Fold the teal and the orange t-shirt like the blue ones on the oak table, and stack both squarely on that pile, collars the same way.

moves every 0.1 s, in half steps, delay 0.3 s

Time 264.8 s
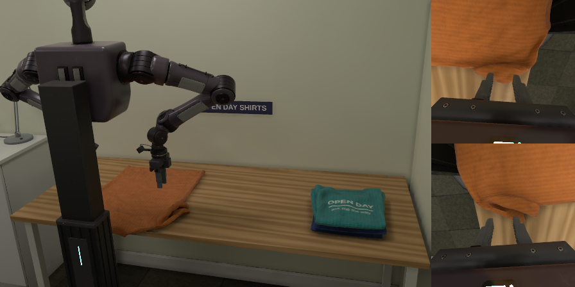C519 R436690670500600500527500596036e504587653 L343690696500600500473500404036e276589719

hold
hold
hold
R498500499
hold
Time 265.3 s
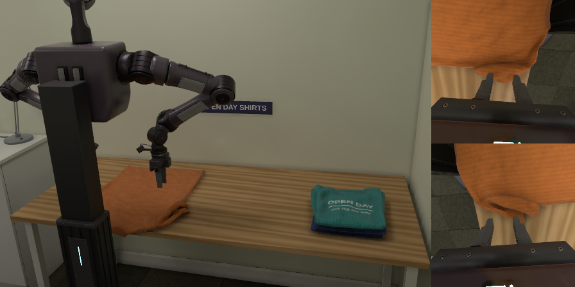C519 R436690670500600500527500596036e504587653 L343690696500600500473500404036e276589719

R499500498
hold
hold
B499499502
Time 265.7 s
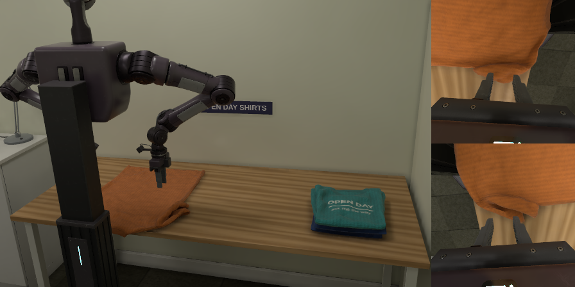C519 R436690670500600500527500596036e504587654 L343690696500600500473500404036e276589719

B497494509
B494488519
B490481529
B487476538
B485470547
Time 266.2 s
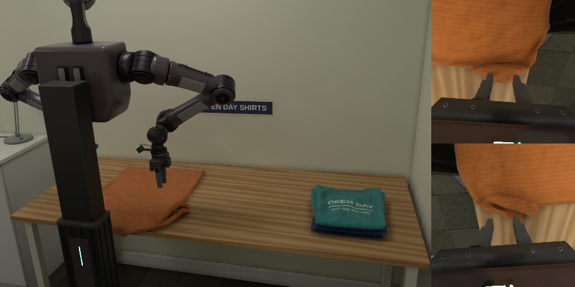C519 R436690670500600500525500597036e505587654 L343690694500600500475500403036e276589717

B483465554
B481461561
B479458567
B478454572
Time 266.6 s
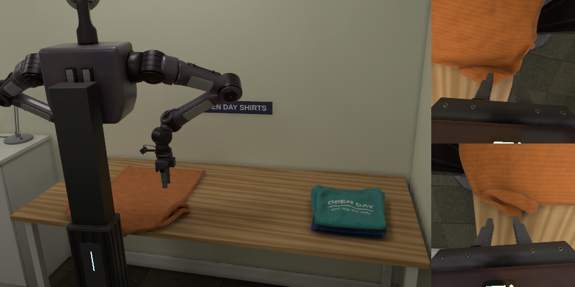C519 R442690669500600500513500599036e511587661 L346690681500600500488500401036e276590698

B477451575
B477450578
B477450579
B477450578
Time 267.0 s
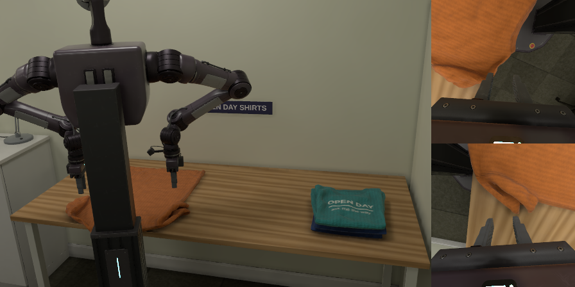C519 R452690669500600500488500599036e522587679 L357690657500600500512500401036e286589653

B477451576
B478453574
B479456570
B480459564
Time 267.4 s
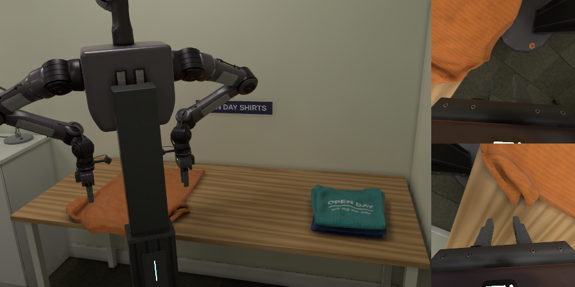C519 R462690671500600500467500595036e527587694 L371690639500600500533500406036e300589625

B481463558
B484468551
B487473543
B489479534
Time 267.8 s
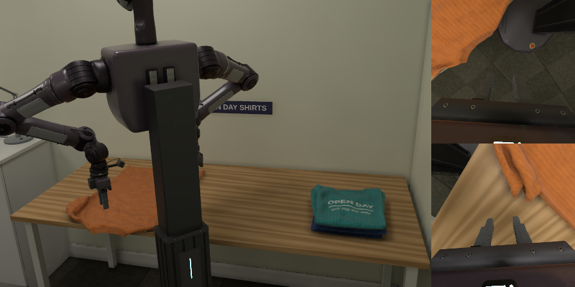C519 R470690675500600500448500586036e529587711 L388690625500600500552500414036e322589595

B491485524
B495491514
hold
hold
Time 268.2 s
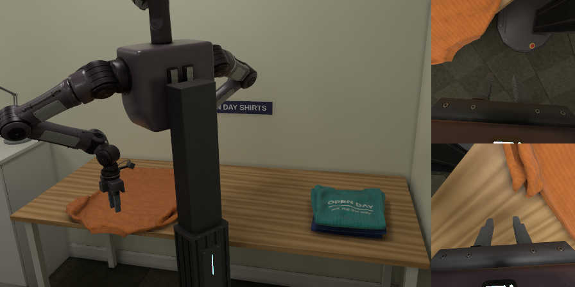C519 R475690678500600500438500579036e528587722 L399690618500600500562500422036e339589579

R498498499 B500500500
R500496506500506500500 L505498503
R504494518499514502500 L516494510500500500503
R504492530499520502500 L524490519
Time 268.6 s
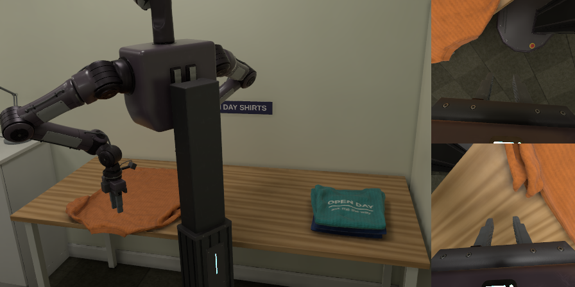C519 R475690678500600500437500578036e528587724 L400690617500600500563500423036e342589576

R501490542501526502500 L527488524500498500504
R500488548501532502500 L528486528
R501486552499534502500 L529486531500498500500
R500484554499536502500 L530486533
